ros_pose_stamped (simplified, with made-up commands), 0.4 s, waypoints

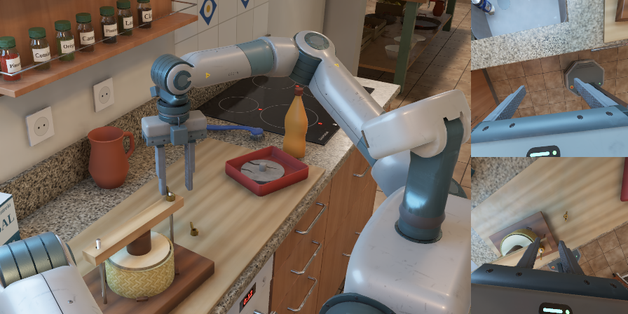R 591 -124 1117, 0 1 -100, -62 -78 0, 48. L 329 475 1152, 0 0 -100, 0 -100 0, 128. Base. Camera -48 758 1779, 43 -77 -48, -87 -50 2
right_pose: {position: {x: 0.5906, y: -0.1243, z: 1.1167}, orientation: {x: -0.945, y: 0.328, z: 0.001, w: 0.003}}
right_gripper: {position: 0.0484}
left_pose: {position: {x: 0.3292, y: 0.4750, z: 1.1518}, orientation: {x: 1.000, y: 0.000, z: -0.001, w: 0.001}}
left_gripper: {position: 0.1280}
base: {forward: 0.0000, left: 0.0000, turn_left: 0.000}

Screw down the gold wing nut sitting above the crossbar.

right_pose: {position: {x: 0.5854, y: -0.0950, z: 1.1147}, orientation: {x: -0.947, y: 0.321, z: -0.001, w: 0.002}}
right_gripper: {position: 0.0483}
left_pose: {position: {x: 0.3286, y: 0.4756, z: 1.1517}, orientation: {x: 1.000, y: 0.000, z: 0.000, w: 0.001}}
base: {forward: 0.0001, left: 0.0000, turn_left: 0.000}
